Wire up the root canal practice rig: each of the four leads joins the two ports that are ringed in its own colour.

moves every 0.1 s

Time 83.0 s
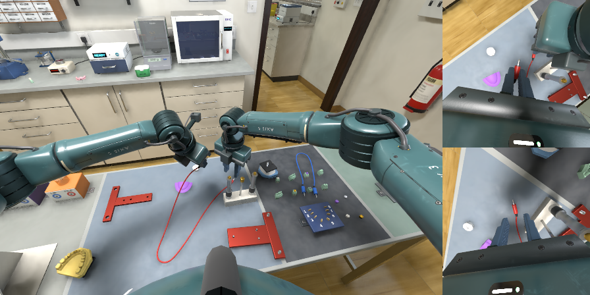C542 R509626359500600500580500440032e562550311 L484610355527590533580498440010e405562299 E500542

hold
hold
R500500500
R500502500500500500493
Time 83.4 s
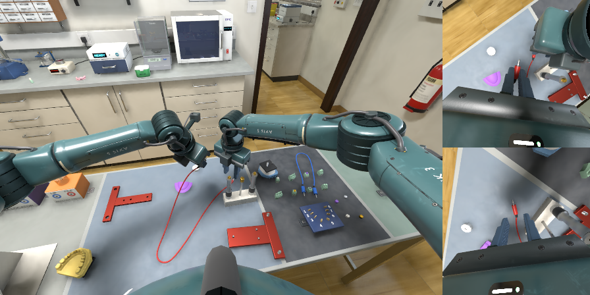C542 R509628359500600500580500440032e562550311 L484610355527590533580498440010e405562299 E500542

R499510501500497500500
R498519502500494500500
R499525502500494500500
R499525501500495500500
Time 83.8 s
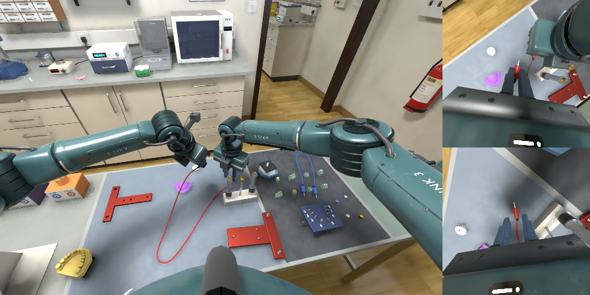C542 R509634359500600500583500444025e559554311 L484610355527590533580498440010e405562299 E500542

R499521500
R500515500
R500511500
R500508501
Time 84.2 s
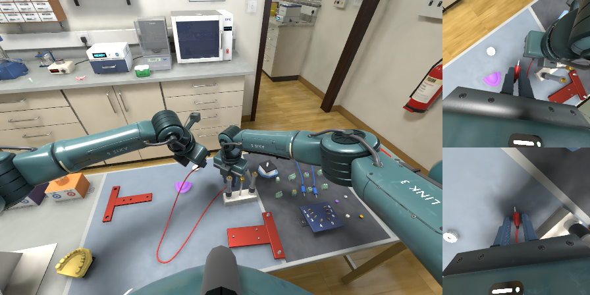C542 R508642359500600500585500447025e557559310 L484610355527590533580498440010e405562299 E500542

hold
R500502500
hold
hold
R500502500500500500476
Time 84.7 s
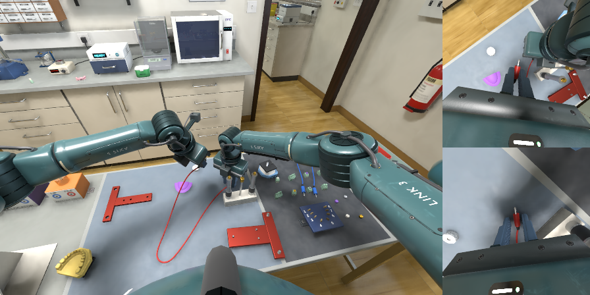C542 R508642360500600500585500447024e556559310 L484610355527590533580498440010e405562299 E500542

R500501500
hold
hold
hold
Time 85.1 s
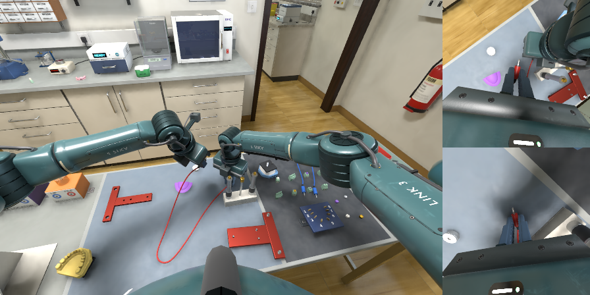C542 R508642360500600500585500447011e556559310 L484610355527590533580498440010e405562299 E500542

hold
hold
R501490499 L500497500
R501478499 L500493499
R498462499500499500500 L498488498
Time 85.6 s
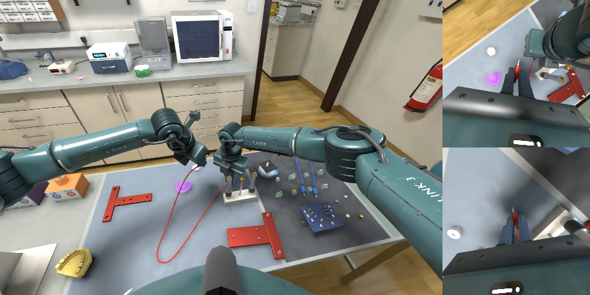C542 R508636359500600500585500447011e558557310 L484608355527590533580498440010e405561299 E500542

R495452498 L495485496
R492448495501498500500e510466504 L491483493
R489447492502497500500 L488481489
R485449488503497501500 L483480484
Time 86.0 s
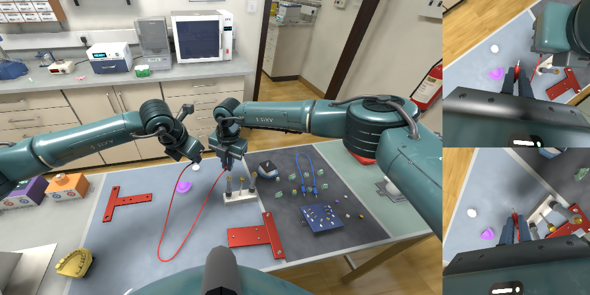C542 R505614357500600503587501450011e562543312 L480601351527590533580498440010e401558297 E500542

R480452485504496501500 L477481479
R474457481505494501500 L471481474
R469463478505493501500 L466481470
R467470475506492502500 L462482467500499499500
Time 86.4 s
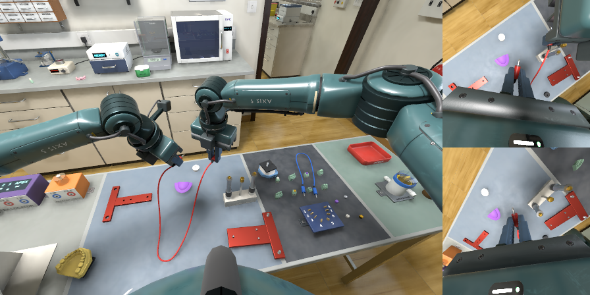C542 R493597348498599510590506458011e562533312 L467593340527590534580498440010e389554289 E500542

R467475474507492502500 L461482467
R470473474508491503500 L461478470499497500500
R475468475508490503500 L462473475499495501500
R484461478509489504500 L464465484500492501500
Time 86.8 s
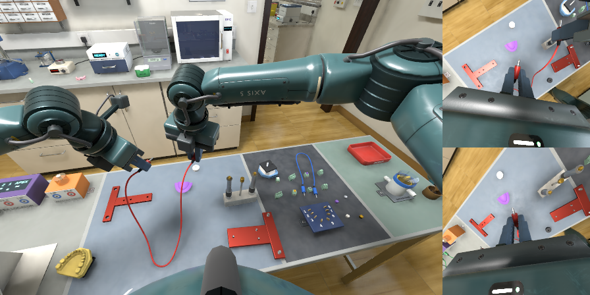C542 R481584337492597522595514472011e559524311 L451583328525590535583498445010e375548272 E500542

R492455481510488505500 L467459493501489501500
R501450485510488506500 L472454503502486501500
R508449488509488506500 L478452510502485502500
R514451492508489506500 L483453516501485502500
